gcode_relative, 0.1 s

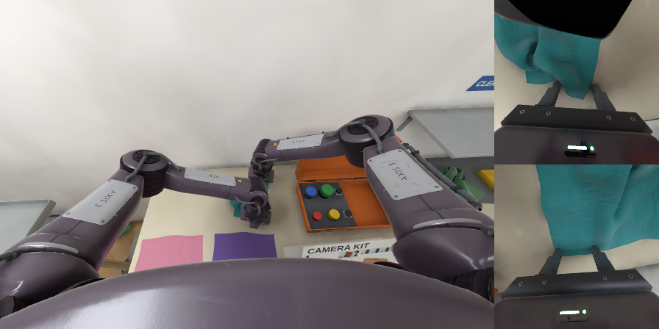R 531 -88 17, 20 -3 -98, 19 98 0, 60. L 347 -50 16, 15 -3 -99, -25 -97 -1, 62. Base. Head -3 54. Camera 129 -5 734, 58 -3 -82, -5 -100 0

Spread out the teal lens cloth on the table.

T1 G91 G1 X1.0 Y-0.1 Z-1.0
T2 G91 G1 X0.2 Y-0.2 Z-0.4
